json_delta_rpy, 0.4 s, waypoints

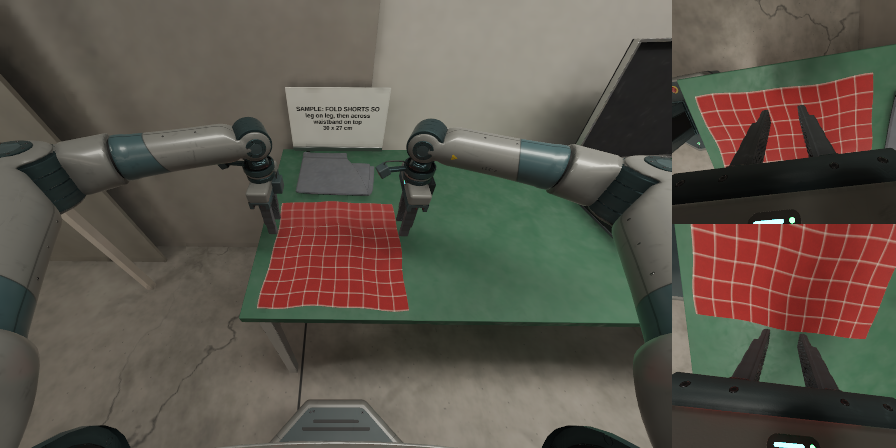R 604 -186 117, 0 0 -100, 100 -2 0, 44. L 612 174 117, 0 0 -100, 100 -2 0, 43. Base. Head 0 49. Camera 135 0 658, 66 0 -75, 0 -100 0

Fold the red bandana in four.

{"right": {"position": {"x": 1.1, "y": -0.4, "z": -71.5}}, "left": {"position": {"x": -0.3, "y": 0.7, "z": -71.0}}, "base": {"forward": 0.0, "left": 0.1, "turn_left": 0.0}}
